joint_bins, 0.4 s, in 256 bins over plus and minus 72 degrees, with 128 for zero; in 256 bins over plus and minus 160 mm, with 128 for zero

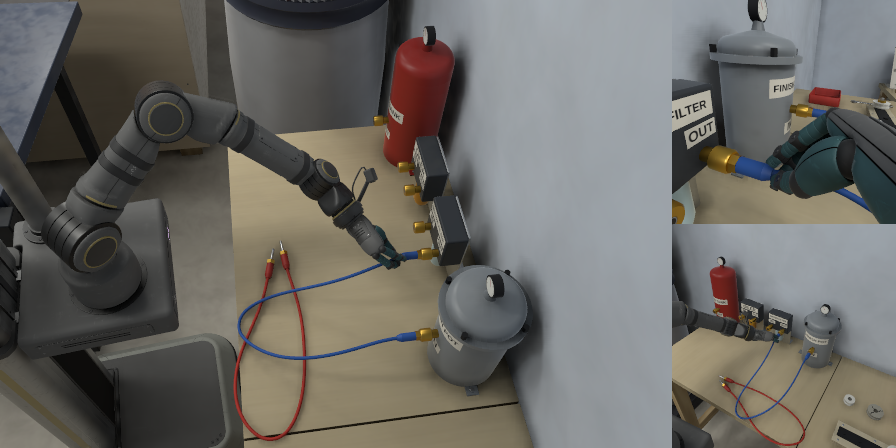R joints -36 46 -38 96 116 -35 -7, 617 -96 120, 69 -21 -69, -10 -98 19, 0, tips 6 34 104, 18 46 106, 3 44 106. Torso joints 574. Base. Camera 325 -666 1130, 16 55 -82, 97 -24 3

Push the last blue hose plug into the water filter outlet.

123 120 126 136 125 127 128 82 128 112 129 128 143 129 128 141 129 128 128 128 128
